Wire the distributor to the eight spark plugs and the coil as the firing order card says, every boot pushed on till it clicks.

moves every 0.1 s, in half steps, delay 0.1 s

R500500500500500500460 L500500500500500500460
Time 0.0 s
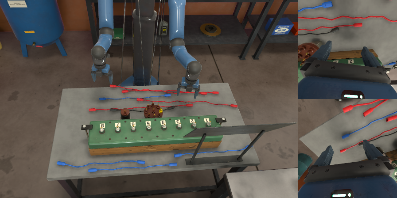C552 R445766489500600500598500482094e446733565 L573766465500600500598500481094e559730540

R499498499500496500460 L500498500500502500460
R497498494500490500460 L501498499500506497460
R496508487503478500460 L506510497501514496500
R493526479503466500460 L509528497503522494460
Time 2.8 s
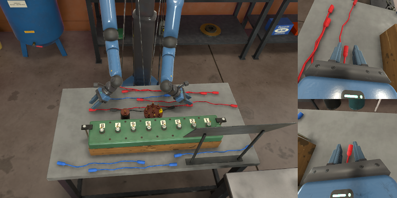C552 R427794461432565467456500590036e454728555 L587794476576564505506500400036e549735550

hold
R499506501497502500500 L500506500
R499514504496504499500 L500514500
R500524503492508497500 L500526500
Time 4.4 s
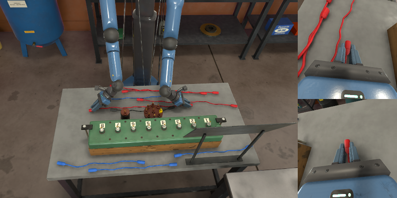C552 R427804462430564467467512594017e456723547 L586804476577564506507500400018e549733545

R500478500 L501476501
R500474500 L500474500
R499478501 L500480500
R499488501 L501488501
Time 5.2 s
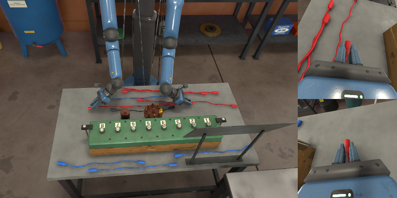C552 R427798462430564467467512594017e455726552 L586799476577564506507500400018e549734547

hold
R500490500 L500490500
R503476500500502500500 L499476501
R507454502 L497458500
R511430503500502497500 L494440497499498501500
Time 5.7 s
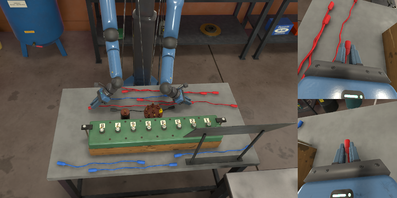C552 R427795462430564468468512594017e455728555 L586796476577564506507500400018e549734549

R521408505500508494500 L492424494499496504500
R531394506500514492500 L490414490497494508500
R548394509502522484500 L493412479493488518500
R566402511502530476500 L495420466488482525500
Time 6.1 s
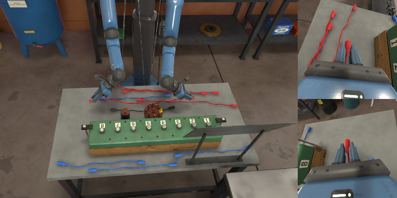C552 R433774463432568473475514596017e456728556 L584778474573568507511498401018e549734549

R586418509501540466500 L497438456485480534500
R599434505498546458500 L500454448479478539500
R605446496495548455500 L500458445477478542500
R608454488491548453500 L497452445477478542500
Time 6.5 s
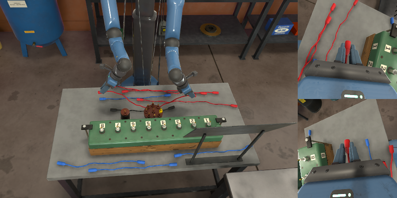C552 R452758464447584490509518598017e462720545 L583766464551586506528491404018e553730537

R611460477488548453500 L495444443475478541500
R611466468485546453500 L497440442474478542500
R611470460480546453500 L495446441474480542500
R613476456475546454500 L496454438475478541500
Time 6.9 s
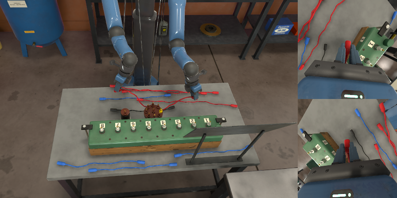C552 R473750460472596495543518589017e466713537 L583755453525597497545486412018e558725529

R610482453473546457500 L496468438475478541500
R607488450470546460500 L494480436477478542500
R603496451465546461500 L494490436477476542500
R599504452464548463500 L494494436475474541500
